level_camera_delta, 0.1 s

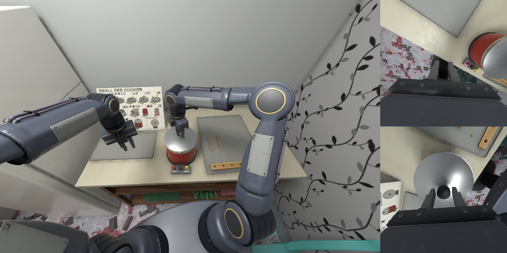R -53 502 420, 0 100 0, 49 0 -87, 42. L -264 462 308, 0 100 -1, 88 0 47, 22. Base. Head -14 47. Camera 1502, 0 74 68, 100 0 0

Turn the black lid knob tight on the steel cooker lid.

R501501500500483500506 L500500500 B500500500
